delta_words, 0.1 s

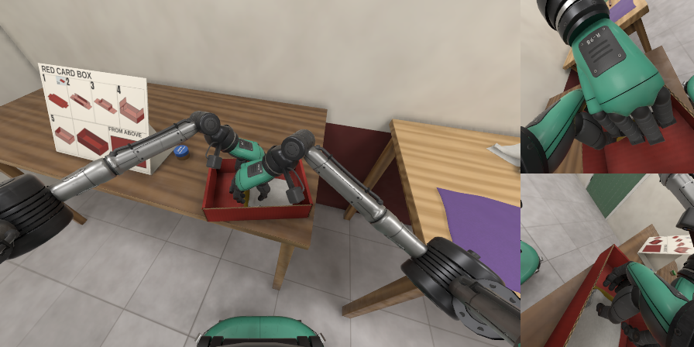R -25 453 310, 1 99 13, -100 1 -5, 35, tips 15 22 124, 21 72 125, 4 71 125, -12 72 122, -28 74 109. L -23 453 390, -1 100 5, -99 0 -13, 34, tips 15 -22 124, 21 -71 125, 4 -72 125, -12 -72 121, -27 -74 109. Base. Head 0 42. Camera 1306, 0 75 66, 100 0 0

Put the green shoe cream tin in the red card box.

R up 22 open 1t500500500i500501500m500500500r500500500l500500500 L up 21 open 1t500501500i500500500m500499500r500500500l499500500 E499500
